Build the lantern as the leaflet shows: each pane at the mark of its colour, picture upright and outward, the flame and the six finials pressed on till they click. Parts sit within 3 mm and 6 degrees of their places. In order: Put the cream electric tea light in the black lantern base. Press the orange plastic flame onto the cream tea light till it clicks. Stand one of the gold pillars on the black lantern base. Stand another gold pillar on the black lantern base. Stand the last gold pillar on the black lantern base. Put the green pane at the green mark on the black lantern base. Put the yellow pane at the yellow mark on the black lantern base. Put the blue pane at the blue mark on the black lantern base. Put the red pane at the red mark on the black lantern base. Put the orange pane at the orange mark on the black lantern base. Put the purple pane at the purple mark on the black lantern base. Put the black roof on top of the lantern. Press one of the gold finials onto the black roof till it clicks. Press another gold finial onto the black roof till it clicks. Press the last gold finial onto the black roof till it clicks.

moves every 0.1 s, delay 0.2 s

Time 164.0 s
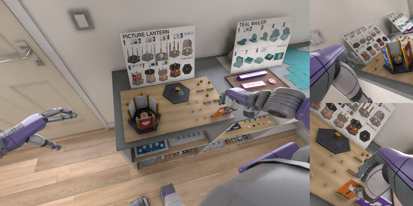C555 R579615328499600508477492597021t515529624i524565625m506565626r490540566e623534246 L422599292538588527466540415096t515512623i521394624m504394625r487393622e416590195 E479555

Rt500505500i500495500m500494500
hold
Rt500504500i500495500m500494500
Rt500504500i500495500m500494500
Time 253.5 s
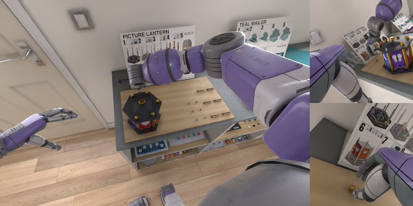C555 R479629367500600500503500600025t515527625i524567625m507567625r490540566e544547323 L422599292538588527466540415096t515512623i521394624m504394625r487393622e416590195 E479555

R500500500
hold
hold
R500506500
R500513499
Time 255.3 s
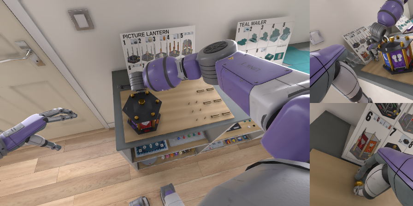C555 R479636366500600500503500600012t515533625i524560626m507560626r490540566e543551322 L422599292538588527466540415096t515512623i521394624m504394625r487393622e416590195 E479555

Rt500503499i500498499m499498499
Rt500510497i499497499m499496498r500500499
Rt501515495i499496498m500493497r500500497
Rt501513496
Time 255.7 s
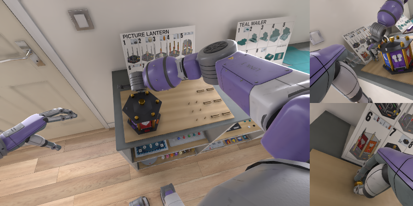C555 R479636366500600500503500600009t515534625i524557626m506558626r490540566e543551322 L422599292538588527466540415096t515512623i521394624m504394625r487393622e416590195 E479555

Ri499494498r500500497
Rr500500497
hold
Rr500500497
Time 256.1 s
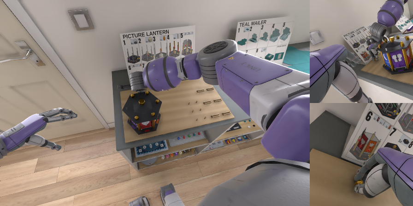C555 R479636366500600500503500600006t515536624i524557626m507558626r490540562e543551322 L422599292538588527466540415096t515512623i521394624m504394625r487393622e416590195 E479555

R500497500
R500490500r500501497
R500479500
R500464500
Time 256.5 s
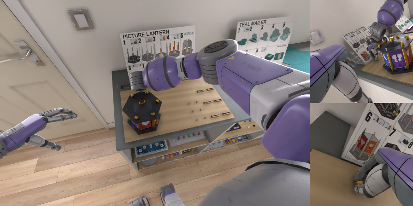C555 R479634366500600500503500600006t515536624i524556626m507558626r490541559e543550322 L422599292538588527466540415096t515512623i521394624m504394625r487393622e416590195 E479555

R500453500r500501499
R500448500t502513496i498494498m499492497r500501499
R499447499t502515495i498493497m499492496r500501499
R498451494t502516494i498492497m499491496r500501499
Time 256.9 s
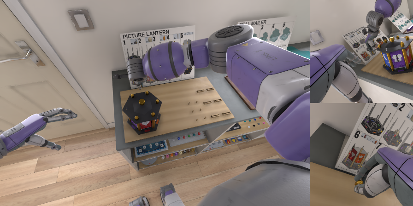C555 R479615366499600500503500600006t515536624i524556626m506558626r490542557e548539325 L422599292538588527466541415096t515512623i521394624m504394625r487393622e416590195 E479555

R497460486500500500500
R494474472501500500500
R491485459501500500500
R489492451501500500500
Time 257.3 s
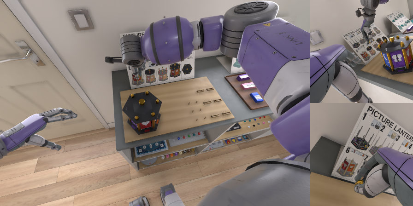C555 R478598361499600501503499600005t515537624i524556625m506557625r490543556e551531325 L422599292538588527466540415096t515512623i521394624m504394625r487393622e416590195 E479555

R488496448502500501500
R488497446
R489497448501500500500
R490498454501500500500
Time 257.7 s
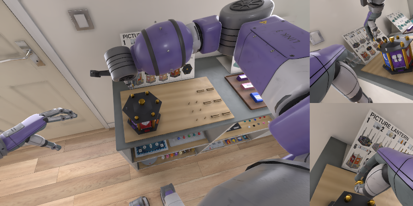C555 R473594337498600504503496600005t515537624i524556625m506557625r490543556e546531326 L422599292538588527466540415096t515512623i521394624m504394625r487393622e416590195 E479555

R492502464e478500499
R495509479500500500500e483496499
R497514491t500511497i498494498m500494498e489497499
R499515497t500510497e494502499
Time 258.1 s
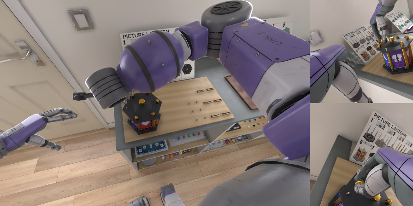C555 R470595322497600506503494600005t515537624i524556625m506557625r490543556e537531325 L422599292538588527466540415096t515512623i521394624m504394625r487393622e416590195 E479555

R500512499e498504500
R500507500
hold
hold
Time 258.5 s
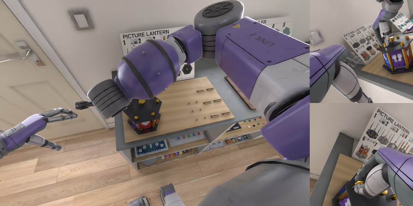C555 R470600321497600506503494600006t515536624i523557625m506557626r490543556e535532325 L422599292538588527466540415096t515512623i521394624m504394625r487393622e416590195 E479555

hold
R500502500500500499500
R499504500500500498500
R499505500
R500506500500500499500
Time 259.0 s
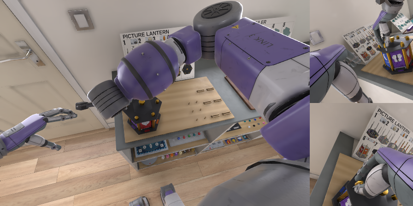C555 R469601321498600506503494600006t515536624i523557625m506557626r490543556e534532325 L422599292538588527466540415096t515512623i521394624m504394625r487393622e416590195 E479555

R500507500
R500508500
R500506500
R500504500
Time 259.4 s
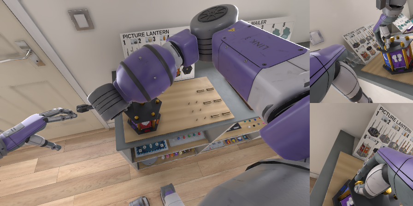C555 R469604321500600506503494600006t515536624i523557625m506557626r490543556e533534325 L422599292538588527466540415096t515512623i521394624m504394625r487393622e416590195 E479555

hold
Rt500513496i499493497m500494497
Rt500514495m500493496
Rt500516495i499492497
Rt500512496i499494498m500495497
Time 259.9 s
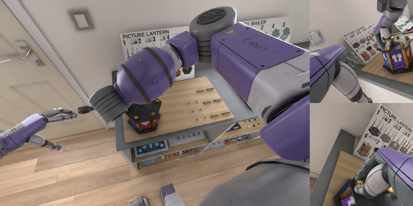C555 R469605321500600506503494600005t515536624i524556625m506557625r490543556e533534324 L422599292538588527466540415096t515512623i521394624m504394625r487393622e416590195 E479555

Rt500504499i499498499m500498499
Rt500499500i500501500m500500501
Rt500498500i500501500m500501500
Rt500498500i500502500m500502500
Rt500497500i500502500m500503500
Rt500494500i500506500m500507500r500499502
Rt500487500i500511500m500512500r500499505
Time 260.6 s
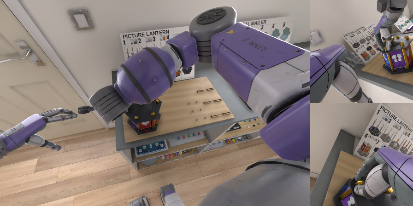C555 R469605321500600506503494600010t515534624i524559625m506559626r490543556e533534324 L422599292538588527466540415096t515512623i521394624m504394625r487393622e416590195 E479555

Rt500484500i500511500m500511500r500497506
Rt500485500r500498506
Rt500489500m500502500r500499505
Rt501494500r500500504
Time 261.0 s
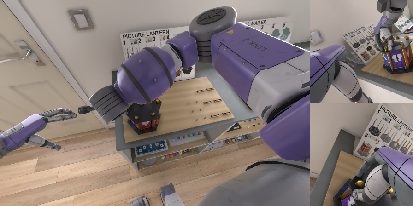C555 R469605321500600505503495600035t515520624i524570625m506571626r490540562e533534324 L422599292538588527466540415096t515512623i521394624m504394625r487393622e416590195 E479555

Rt501501500
R500499500t500506500
Rt500507500
R500499500
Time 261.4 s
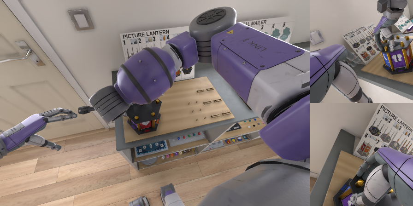C555 R469605321500600506503494600040t515516624i524571625m506572626r490540566e533535324 L422599292538588527466540415096t515512623i521394624m504394625r487393622e416590195 E479555

R500497500
R500489500
R501479500
R506472500499503500500e505480502
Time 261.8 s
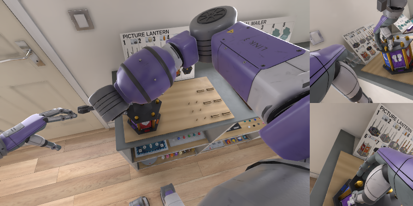C555 R469602321499600506503494600034t515522624i524571625m506572626r490540566e533533325 L422599292538588527466540415096t515512623i521394624m504394625r487393622e416590195 E479555

R513469499499507500500e504469501
R526476499499515500500e505464500
R539486498499522499500e508465499
R547492498499527499500e512467497
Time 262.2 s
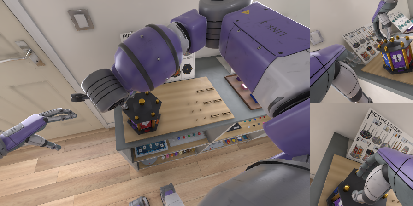C555 R474591320499600505510495599034t515522624i524571625m506572626r490540566e535525325 L422599292538588527466541415096t515512623i521394624m504394625r487393622e416590195 E479555

R551492498499530500500e517468496
R553492498499531500500e524477497
R554493498499531499500e529481497
R552491498499530499500e533485495
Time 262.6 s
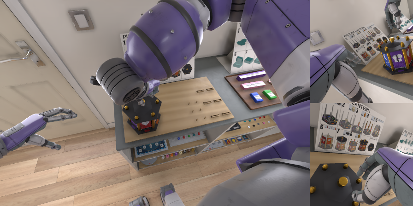C555 R497587319500600503555497584034t515522624i524571625m506572626r490540566e544508324 L422599292538588527466540415096t515512623i521394624m504394625r487393622e416590195 E479555

R553491498499531500500e541492494
R553493498499531500500e547498492
R554493498499531500500e551501488
R554492498499531500500e554502483
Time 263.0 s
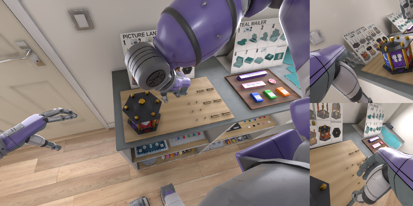C555 R517584319501600502583498556034t515522624i524571625m506572626r490540566e556504322 L422599292538588527466540415096t515512623i521394624m504394625r487393622e416590194 E479555

R552493497499530500500e553506480
R545493497499526500500e548506478
R537495498499521500500
R523497499500513499500
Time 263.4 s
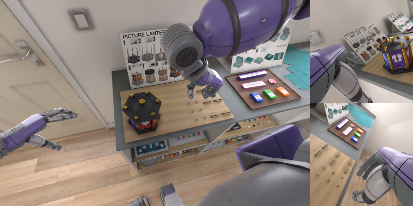C555 R542580317499600500599500511034t515522624i524571625m506572626r490540566e584506313 L422599292538588527466540415096t515512623i521394624m504394625r487393622e416590195 E479555

R510501500500506499500
R503506501
R501510500
R500507500
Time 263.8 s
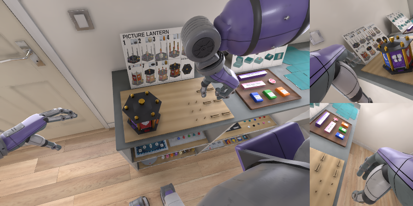C555 R548580317500600500600500498034t515522624i524571625m506572626r490540566e591508309 L422599292538588527466540415096t515512623i521394624m504394625r487393622e416590195 E479555

hold
hold
hold
hold
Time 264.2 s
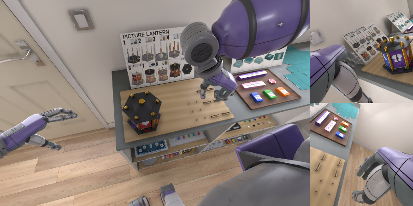C555 R548582317500600500600500498034t515522624i524571625m506572626r490540566e590509310 L422599292538588527466540415096t515512623i521394624m504394625r487393622e416590195 E479555

hold
hold
hold
hold
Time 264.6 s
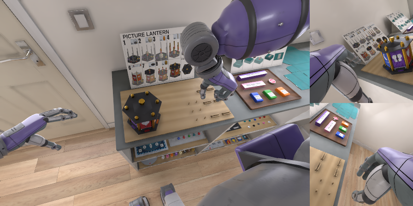C555 R548582317500600500600500498034t515522624i524571625m506572626r490540566e590509310 L422599292538588527466540415096t515512623i521394624m504394625r487393622e416590195 E479555

hold
hold
hold
hold
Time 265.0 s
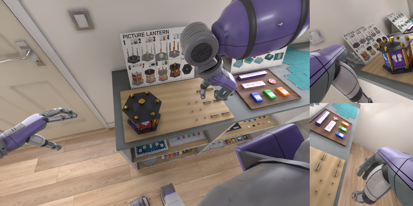C555 R548582317500600500600500498034t515522624i524571625m506572626r490540566e590509310 L422599292538588527466540415096t515512623i521394624m504394625r487393622e416590195 E479555

done
